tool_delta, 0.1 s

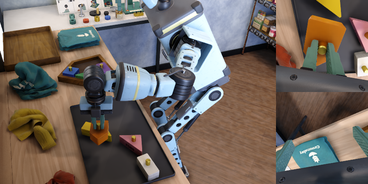R -110 647 1680, 0 100 0, 17 0 -99, 110. L -140 767 801, 0 100 0, 100 0 4, 16. Base. Camera 909, 0 61 79, 100 -1 0

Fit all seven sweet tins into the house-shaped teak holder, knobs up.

R500500500 L563485500500501465496 B500500500
